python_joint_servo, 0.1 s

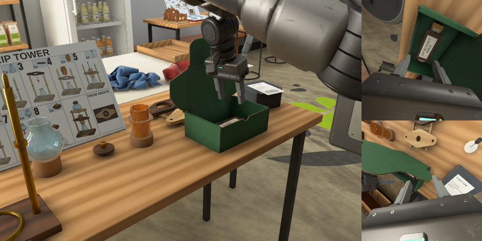R joints 107 35 -105 81 -64 33 -71, 608 -207 221, 0 47 -88, 58 -72 -39, 53. L joints 106 5 -112 94 -52 15 -80, 509 -27 135, -2 -27 -96, 99 11 -5, 58. Torso joints 685. Base. Camera -74 674 476, 68 -60 -42, -66 -75 -1
right.servo_j([1.867, 0.607, -1.835, 1.409, -1.117, 0.581, -1.245])
right.gripper.move(0.053)
left.servo_j([1.853, 0.085, -1.963, 1.643, -0.906, 0.270, -1.398])
left.gripper.move(0.058)
torso.move(0.685)
base.move(0.000, 0.000, 0.000)

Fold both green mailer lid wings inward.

right.servo_j([1.867, 0.607, -1.835, 1.410, -1.117, 0.580, -1.244])
left.servo_j([1.906, 0.205, -1.887, 1.778, -0.956, 0.302, -1.209])
left.gripper.move(0.056)
